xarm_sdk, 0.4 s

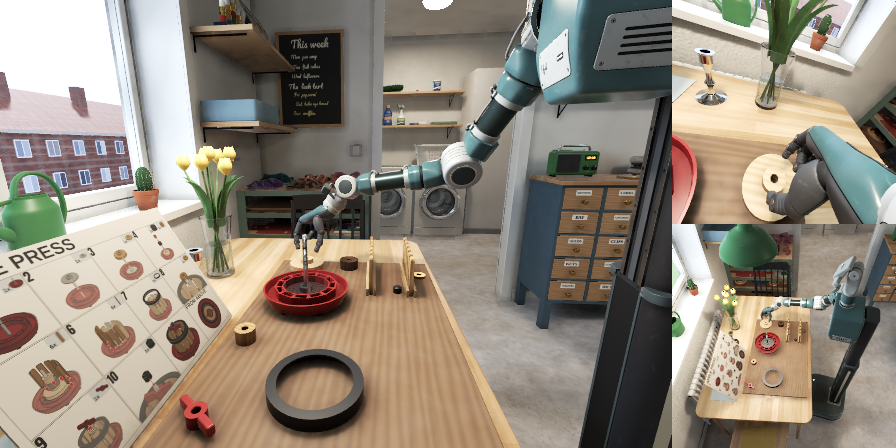R 637 -259 830, 6 31 -95, 99 -15 1, 33, tips 15 14 124, 15 79 125, 6 43 74, -10 40 66, -22 39 59. Base. Camera 254 612 1136, 31 -92 -24, -95 -31 -1
arm.set_servo_cartesian([637.5, -258.9, 829.5, 179.5, -18.5, 81.4])
arm.set_gripper_position(290)
arm.move_thumb(15.0, 13.6, 124.0)
arm.move_index(15.1, 79.3, 125.3)
arm.move_middle(5.9, 43.3, 73.9)
arm.move_ring(-10.0, 40.3, 65.6)
arm.move_little(-21.5, 39.5, 59.3)
base.move(0.0, 0.0, 0.0)

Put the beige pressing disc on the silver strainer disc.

arm.set_servo_cartesian([639.9, -257.2, 795.7, 179.6, -18.5, 81.4])
arm.set_gripper_position(291)
arm.move_thumb(15.2, 13.8, 124.0)
arm.move_index(15.1, 79.8, 125.3)
arm.move_middle(5.8, 43.5, 73.6)
arm.move_ring(-10.0, 40.4, 65.8)
arm.move_little(-21.0, 39.6, 58.4)
